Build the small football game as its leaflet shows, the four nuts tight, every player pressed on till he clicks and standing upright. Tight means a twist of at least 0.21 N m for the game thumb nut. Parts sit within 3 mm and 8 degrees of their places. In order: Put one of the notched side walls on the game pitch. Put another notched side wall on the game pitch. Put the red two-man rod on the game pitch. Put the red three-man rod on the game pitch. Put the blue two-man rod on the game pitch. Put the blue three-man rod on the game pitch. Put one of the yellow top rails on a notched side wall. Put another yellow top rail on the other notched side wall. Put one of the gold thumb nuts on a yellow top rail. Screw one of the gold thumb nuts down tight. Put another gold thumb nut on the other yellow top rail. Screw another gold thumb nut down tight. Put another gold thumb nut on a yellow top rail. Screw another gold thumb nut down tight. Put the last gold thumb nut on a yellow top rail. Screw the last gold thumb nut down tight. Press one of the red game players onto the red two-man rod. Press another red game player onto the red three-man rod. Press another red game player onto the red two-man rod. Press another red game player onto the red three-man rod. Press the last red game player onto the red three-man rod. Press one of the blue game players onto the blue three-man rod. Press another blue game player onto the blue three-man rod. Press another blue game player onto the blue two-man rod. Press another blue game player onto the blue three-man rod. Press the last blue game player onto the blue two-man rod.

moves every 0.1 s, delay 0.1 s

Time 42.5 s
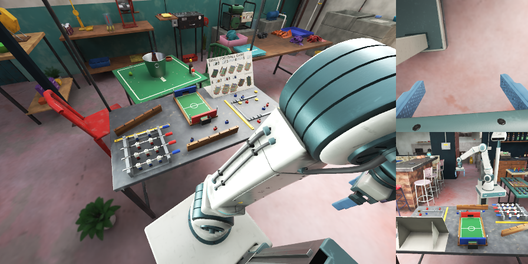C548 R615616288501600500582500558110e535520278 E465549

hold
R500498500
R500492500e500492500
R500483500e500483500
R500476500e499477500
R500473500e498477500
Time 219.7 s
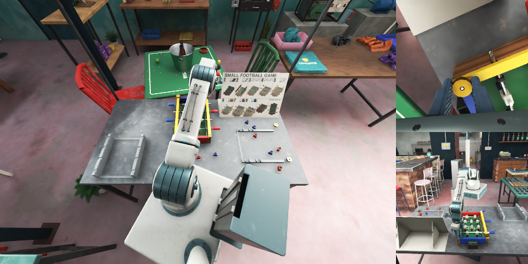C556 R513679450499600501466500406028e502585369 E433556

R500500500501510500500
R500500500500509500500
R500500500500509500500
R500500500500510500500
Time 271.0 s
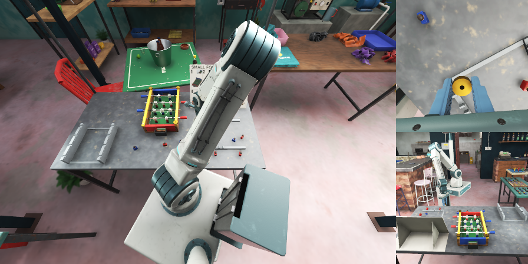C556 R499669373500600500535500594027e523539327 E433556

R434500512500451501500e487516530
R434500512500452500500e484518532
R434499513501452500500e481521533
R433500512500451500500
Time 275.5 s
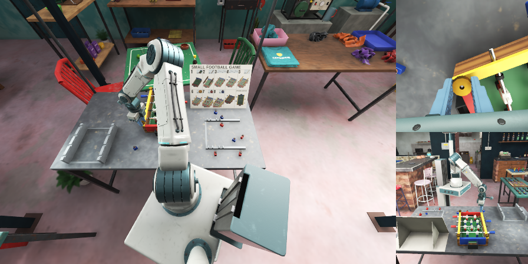C556 R411678387499600500536500593025e472561361 E433556

R501501501500559500500
R501501501499559499500e482491490
R501501501499559499500
R501501501500559500500
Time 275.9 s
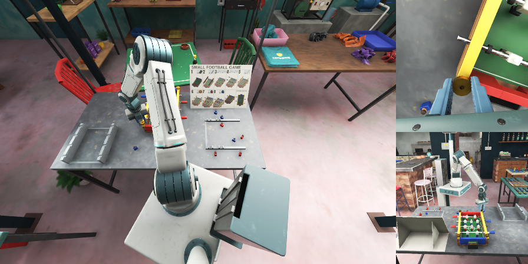C556 R411678387499600500593501536026e464555356 E433556

R501501501500559499500e481492489
R501501501500559499500
R502501501500559499500
R502501501500559499500e481495488
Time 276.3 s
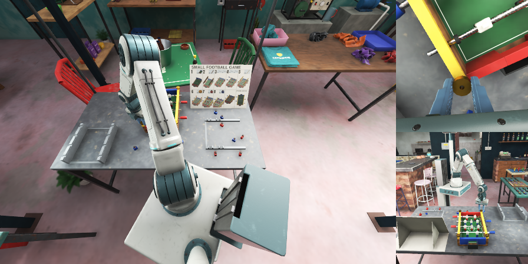C556 R410678387499600500590501456025e457552352 E433556

R502501501500560499500
R502501501500560499500
R502501501500559499500e480497489
R502501501499559499500
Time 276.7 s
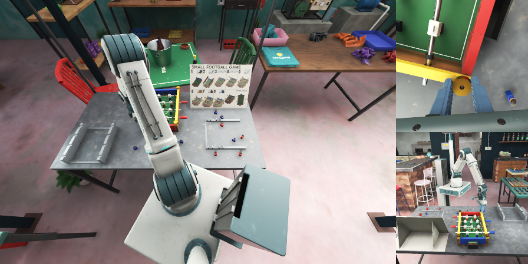C556 R411678387499600500528501404025e449550346 E433556

R502501501499559499500
R502501500499559498500
R502501500500555498500
R502501501500536499500
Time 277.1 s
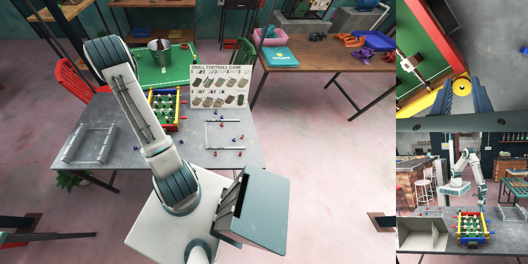C556 R411678387499600500449499414026e441550342 E433556

R502501501500515499500
hold
hold
R500500500500500500500
hold
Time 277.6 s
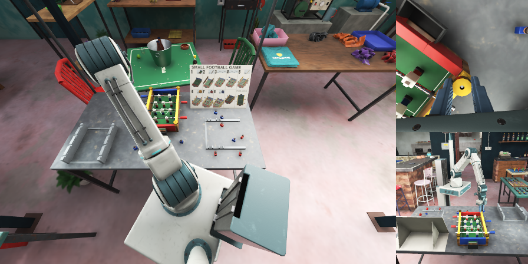C556 R410678387499600500431499428025e437550339 E433556

hold
hold
R500500500500500500500
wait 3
R500500500500498500512
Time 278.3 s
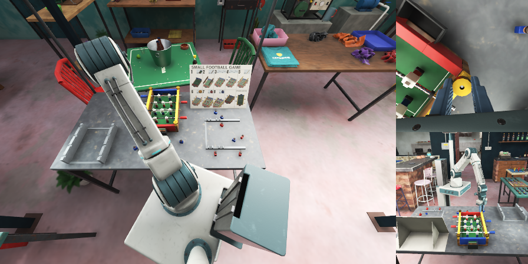C556 R410678387499600500430499428025e437550339 E433556

R501500501500490499500e497501499
R502501501500479500500
R501501500500463500500
R501501500500449500500
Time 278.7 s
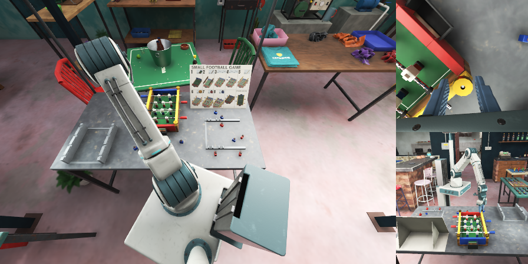C556 R411678387500600500446500416037e437550339 E433556

R500500500501440500500
R499500500500438501500
R500499500500439501500
R500500501500439501500
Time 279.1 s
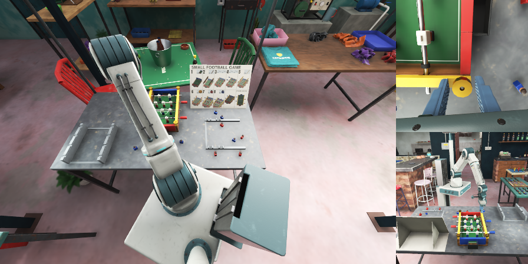C556 R411678387500600500525500403037e443550343 E433556

R500500499500439501500e522503514
R499500499500439500500
R500500500501439500500e523505514
R499500500501439501500
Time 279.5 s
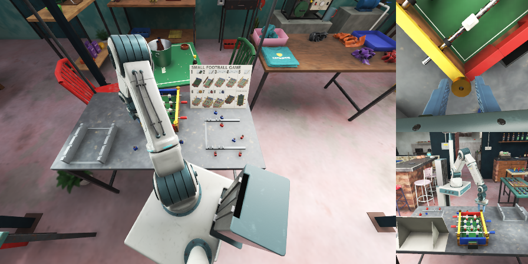C556 R411679387499600500589501455037e451551348 E433556

R500500500500439501500
R500500500500439500500
R499500500500438500500
R500500500500439500500e522511513
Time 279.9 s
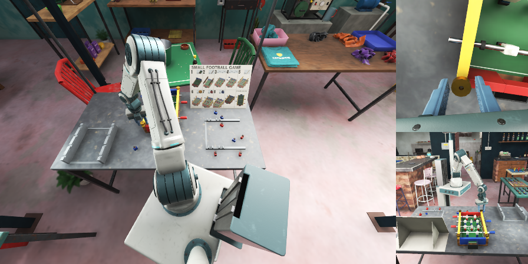C556 R411678387499600500592501539037e460554354 E433556

R500500500500439501500
R500500500500439501500
R500500499500438500500e520514511
R500500499501439500500
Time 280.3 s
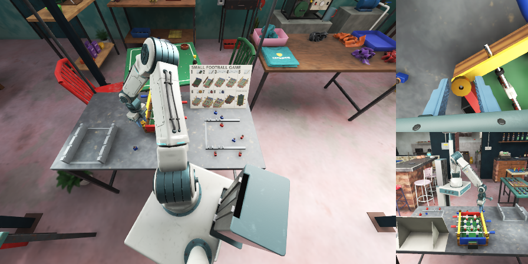C556 R411678387498600499531501595037e469558359 E433556

R500500500501439501500
R500500500500439501500e517515510
R500500500500438500500
R500500500500439500500e515516509
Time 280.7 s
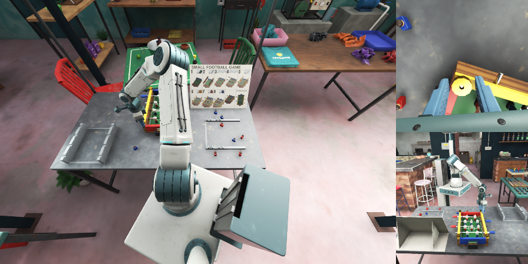C556 R411678387499600499448500586037e476564363 E433556

R500500499501439501500
R500500500501439501500e514516508
R500500500501438500500
R499500500500444500478
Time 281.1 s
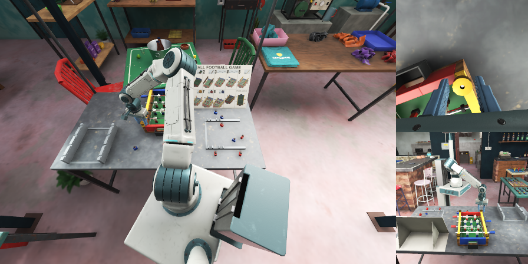C556 R411678387499600500401499516037e482570366 E433556

R499500500500471500500e506508503
R500500500500504500500
R500500500500534500500
R500500500500552500500e491488495
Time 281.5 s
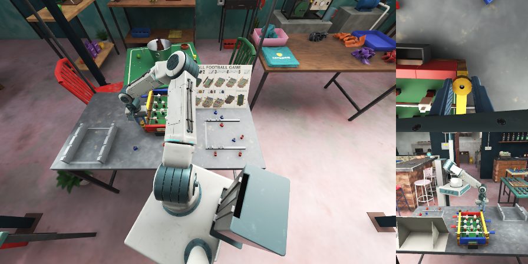C556 R411678387500600499400500490027e484574367 E433556

R500501500500560500500
R500501500499562500500
R500501500499562499500e486485492
R500500500499562499500
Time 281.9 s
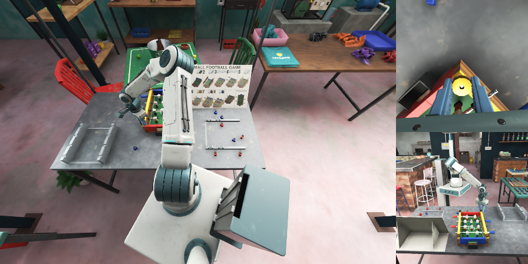C556 R411678387499600499426500567026e479568365 E433556

R500500500499561499500e484486492
R500500500499561499500
R500500500499562499500e483487491
R500500500499562499500
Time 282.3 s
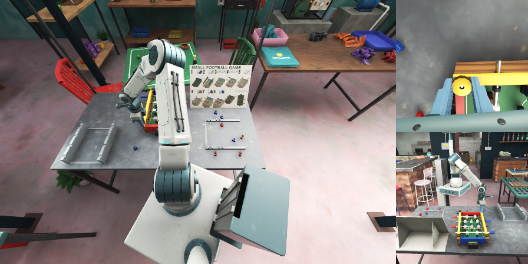C556 R411679387498600500502500600025e473562361 E433556

R500500500499562499500
R500500500499562499500e481489489
R500500501499561499500
R500500501499561500500
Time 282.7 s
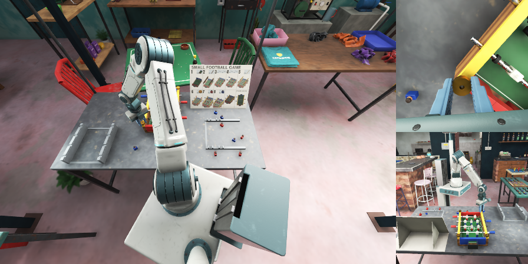C556 R411678387499600500577501563025e465556357 E433556

R501500501499562500500
R501501501500562499500e480492488
R501501501500561499500
R501500501499561499500
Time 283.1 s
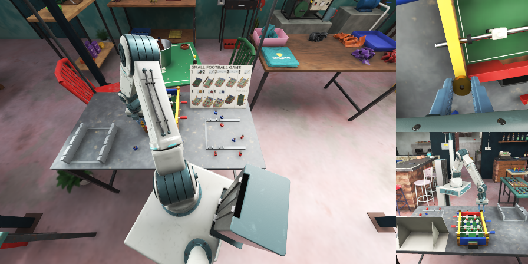C556 R410678387499600501598501483025e457552352 E433556

R501500501499562499500
R502501501500562499500
R502501501500562499500e480497488
R502501501500561499500
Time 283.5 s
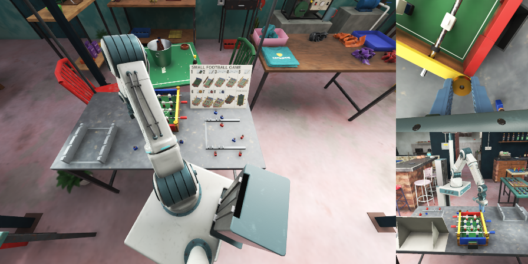C556 R410678387499600500551501414025e448550347 E433556

R502501501499561499500
R502501501499562499500
R502500501499562499500e480502488
R502500501499558499500
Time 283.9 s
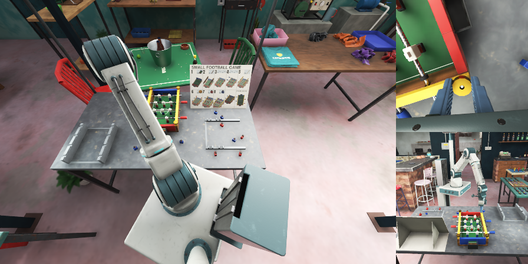C556 R410678387499600500467500405025e440550341 E433556

R502500501499537499500
R502500501499515499500
hold
hold
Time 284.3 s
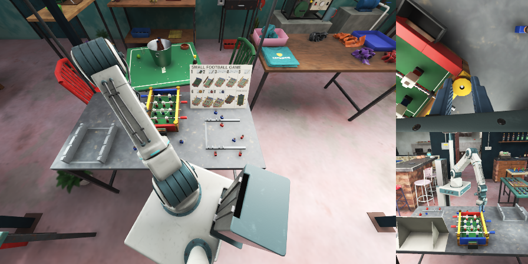C556 R410678387499600500430499429025e435550338 E433556

R500500500500500500500
hold
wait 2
R500500500500500500500
hold
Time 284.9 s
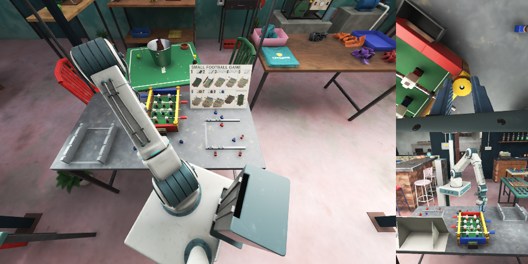C556 R410678387499600500430499429025e435550338 E433556

hold
hold
R500500500500498500512
R501500501500490500500
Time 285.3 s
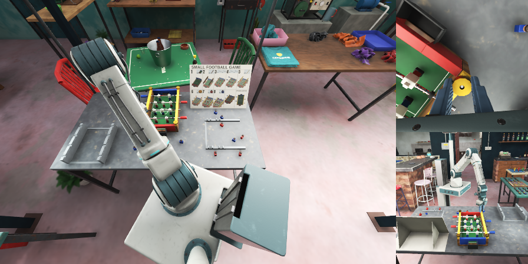C556 R410678387499600500429499429030e435550338 E433556

R502500500500479499500
R502500500500462500500
R501500499500448500500
R501500500500440501500e521499513
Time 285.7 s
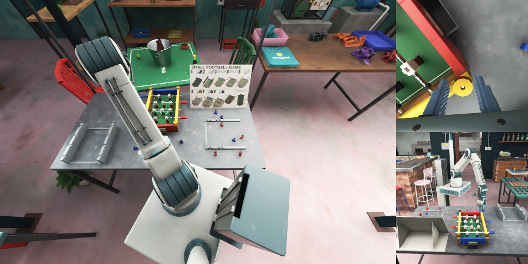C556 R411678387500600500461500408037e437550339 E433556

R500500500501438501500
R500500500501439501500e522501514
R499500500500439500500
R499500500500439500500
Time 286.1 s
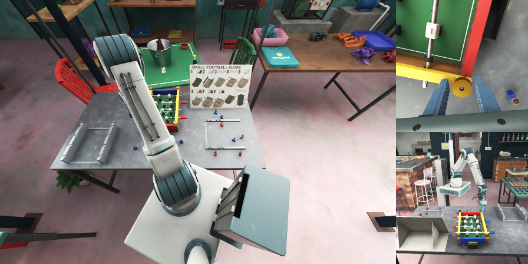C556 R411678387499600501544501410037e445550344 E433556

R500500500500438501500e522505514
R500500499500439501500
R500500500500439501500
R499500500501439500500e522508513
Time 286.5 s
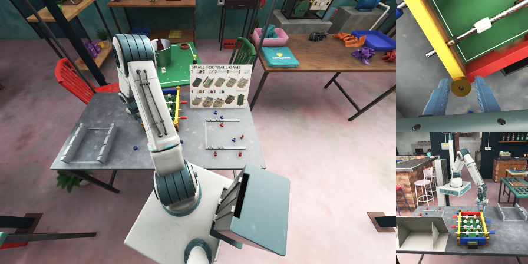C556 R411678387499600500597501475037e453551350 E433556

R500500500501438500500
R501500500500439500500
R500500500500439500500
R499500500500439501500
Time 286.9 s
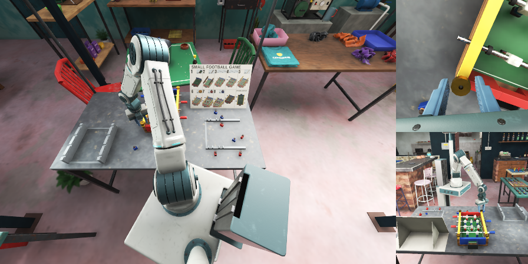C556 R411678387499600500582501557037e462554355 E433556

R499500500500438501500e522513513
R500500500500439500500
R500500500500439500500
R500500499500439501500e519515511
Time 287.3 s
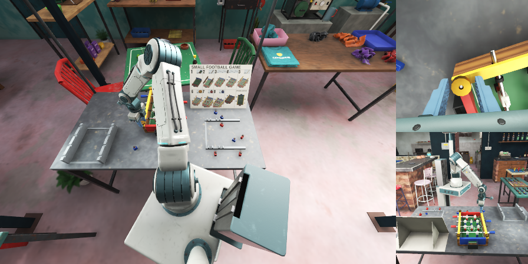C556 R410678387499600499510501599037e470560360 E433556

R500500499500438501500
R500500500501438501500e517516510
R499500500501438501500
R500500500501439500500
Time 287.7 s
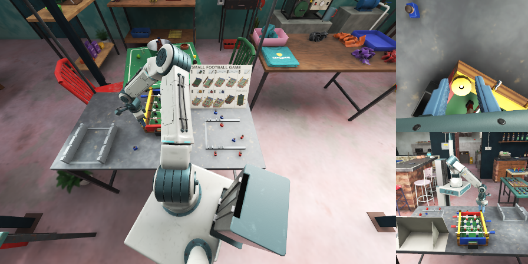C556 R411678387499600499431500572037e477566364 E433556

R500500500501439500500e513516507
R500500500500439500500
R500500500500444501478
R500500500500471501500
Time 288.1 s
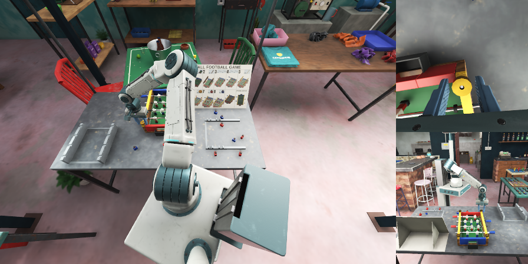C556 R411678387500600499400500496037e483572367 E433556

R500501499500503500500
R500501499500534499500e494494498
R500501499500552499500
R500501499499560500500
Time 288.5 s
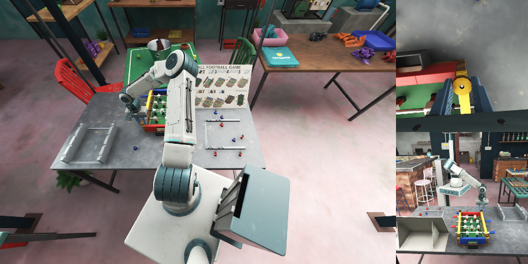C556 R411678387499600500400499509026e483572367 E433556

R500501499499561499500e487485493
R500501499499562499500
R500501500499562499500e485486492
R500501500499562499500
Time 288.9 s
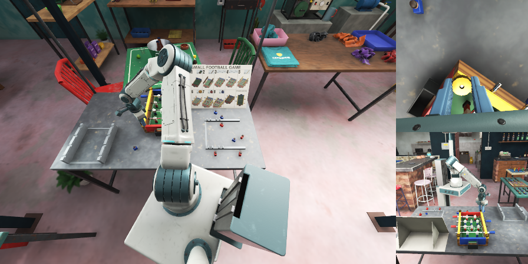C556 R411678387498600500441499581025e478566364 E433556

R500501500499562499500e484487491
R500501500499562499500
R500501500499561499500
R500501500499561499500e481489490
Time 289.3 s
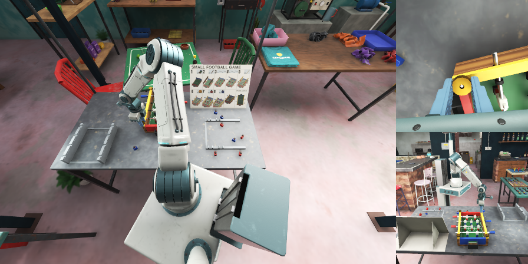C556 R411678387498600500524500597025e471560360 E433556

R500501500499562499500
R500501501499562499500
R500501501499562499500
R500501501499561500500e481492489
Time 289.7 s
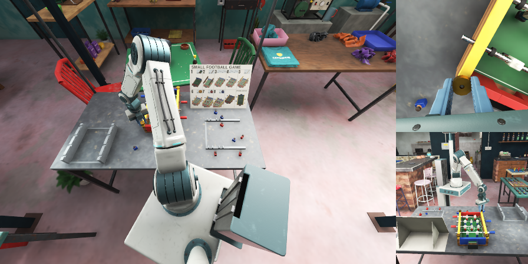C556 R411678387499600500589501545025e463555355 E433556

R500501501500561500500
R501501501500562499500
R501501502500562499500e481495489
R502501502499561499500
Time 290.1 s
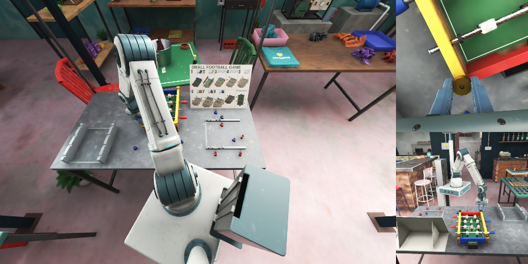C556 R410678387499600501592501462025e454551350 E433556

R502501502499561499500
R502501501500562499500
R502501501500562499500
R503501501500562498500e479500488
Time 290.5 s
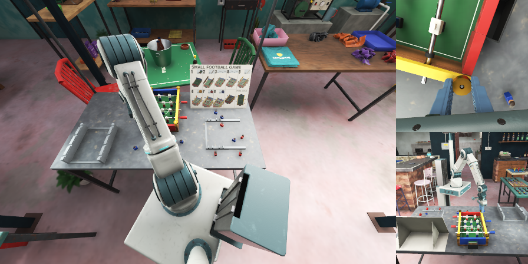C556 R410678387498600500531501405025e447550345 E433556

R503501501499561498500
R503501501499561499500
R503501501499558499500
R503501501499538499500
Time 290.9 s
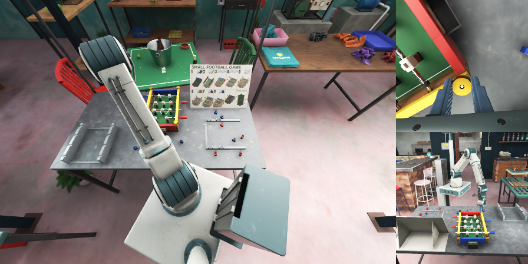C556 R410678387499600500449500414025e439550340 E433556

hold
R503501501500502499500
R502501500
hold
hold
